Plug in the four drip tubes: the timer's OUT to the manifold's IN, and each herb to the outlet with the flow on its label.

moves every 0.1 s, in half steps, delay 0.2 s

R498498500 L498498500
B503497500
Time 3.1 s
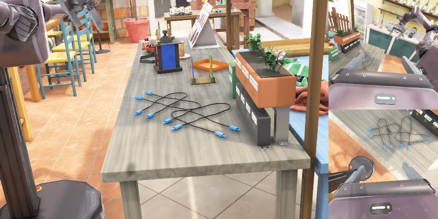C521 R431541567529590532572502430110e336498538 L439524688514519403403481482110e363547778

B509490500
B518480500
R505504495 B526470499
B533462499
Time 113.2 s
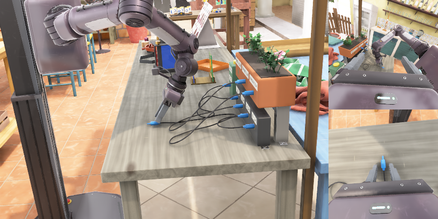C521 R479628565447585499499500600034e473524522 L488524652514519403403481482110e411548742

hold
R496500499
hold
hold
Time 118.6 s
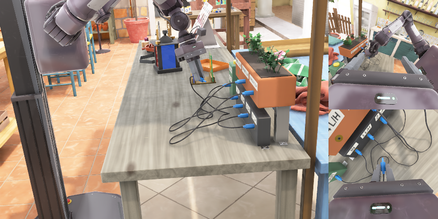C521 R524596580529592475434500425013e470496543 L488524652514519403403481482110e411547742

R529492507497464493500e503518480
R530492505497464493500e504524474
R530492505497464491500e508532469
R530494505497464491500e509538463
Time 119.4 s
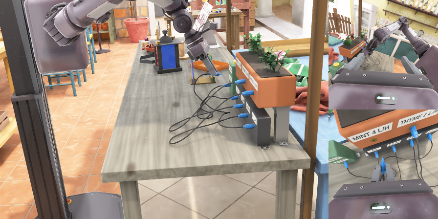C521 R538594583549587491482500402013e471508528 L488524652514519403403481482110e411548742

R528496501499480494500
R528496501501488496500
R518498501500494498500
hold
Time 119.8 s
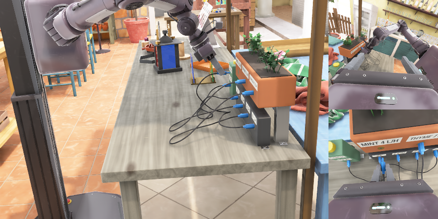C521 R544594584553585499498500400013e470511524 L488524652514519403403481482110e411548742

hold
hold
hold
hold
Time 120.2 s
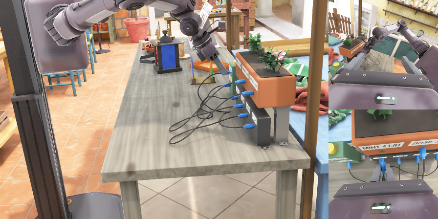C521 R545594584553585499499500400013e470512524 L488524652514519403403481482110e411548742

R508500499500498500500
R518500499
R521500498500498500500
R518498499
R516498499
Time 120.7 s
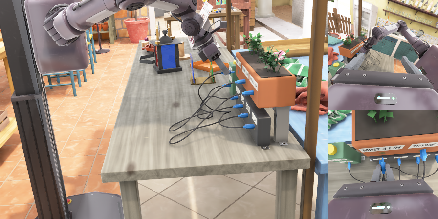C521 R548594584553585500500500400013e471512525 L488524652514519403403481482110e411548742

R514498498
R518496499
R527496499
R533496500
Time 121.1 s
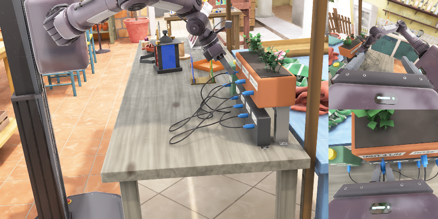C521 R551594584553585500501500400013e472513527 L488524652514519403403482482110e411548742

R537494498
R537494498
hold
hold
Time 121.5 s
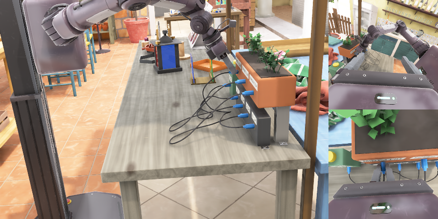C521 R554594584550586500501499400013e473513530 L487524652514519403403482482110e412548742

R511498498
R496500499
R492500499
hold
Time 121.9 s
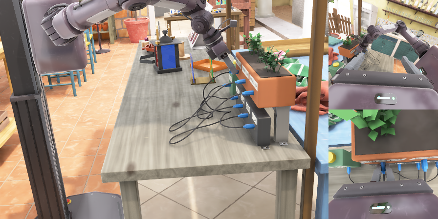C521 R554594584552585500501499400013e473513528 L488524652514519403403481482110e412548742

hold
hold
R494498501500500500537
hold
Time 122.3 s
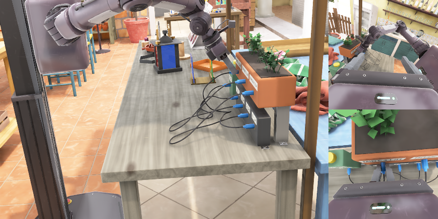C521 R554594584553585500500500400013e473513528 L488524652514519403403481482110e411548742

hold
hold
hold
hold
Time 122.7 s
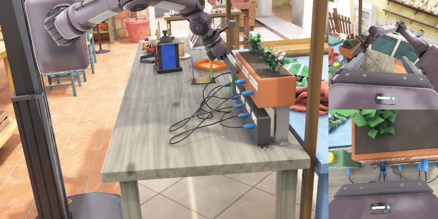C521 R553594584553585500500500400028e472513527 L488524652514519403403481482110e411548742

hold
hold
R496496497
R480478499
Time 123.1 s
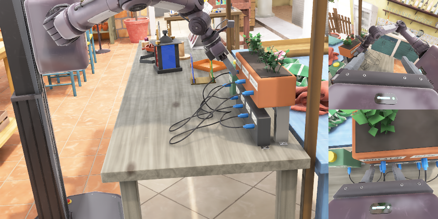C521 R553594584553585500500500400050e472513528 L488524652514519403403481482110e411548742

R460458499e482478485
R442442496e474472477
R430434492e466470472
R425432489
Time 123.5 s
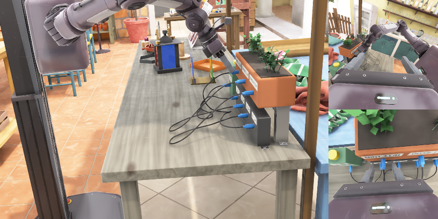C521 R548588584553585500500500400050e468509524 L488524652514519403403481482110e411548742

R423432487
R427438485
R436448485
R446456486e469480482
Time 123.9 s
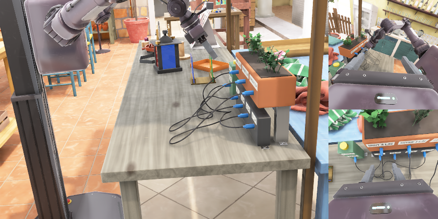C521 R531573581554584500501500400050e460504516 L488524652514519403403481482110e411548742

R457466490e471474491
R475480494e482482497
hold
hold
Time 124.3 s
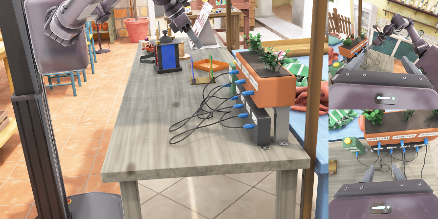C521 R521565579553584500500500400050e453501512 L488524652514519403403481482110e411548742

hold
hold
R496498499
hold
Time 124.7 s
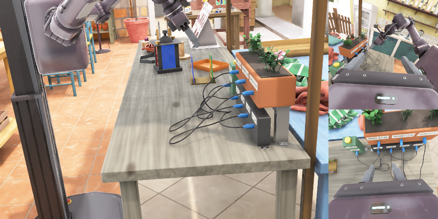C521 R521565579553585500500500400050e453500513 L488524652514519403403481482110e412548742

hold
R498498502
hold
R496498499
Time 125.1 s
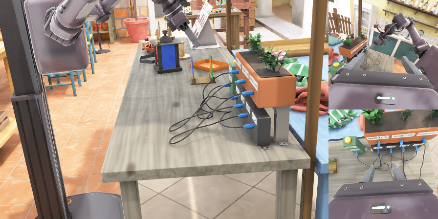C521 R521564579553585500500500400050e453500513 L488524652514519403403481482110e411548742

hold
hold
hold
hold
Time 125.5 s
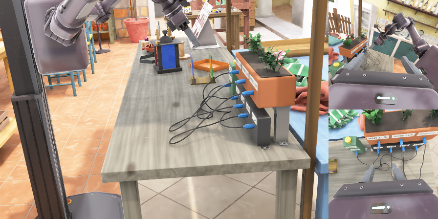C521 R520564579553585500500500400050e453500513 L488524652514519403403481482110e411548742

hold
hold
hold
hold
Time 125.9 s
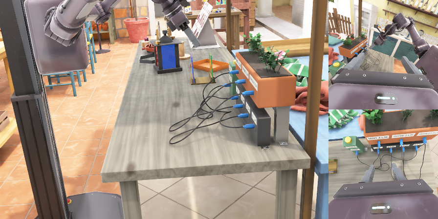C521 R520564579553585500500500400050e453500513 L488524652514519403403481482110e411548742

hold
hold
hold
hold
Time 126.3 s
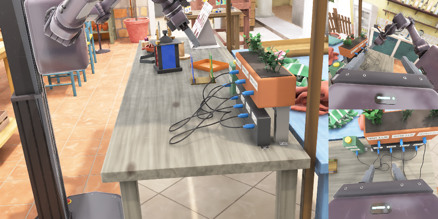C521 R520564579553585500500500400050e453500513 L488524652514519403403481482110e411548742

done
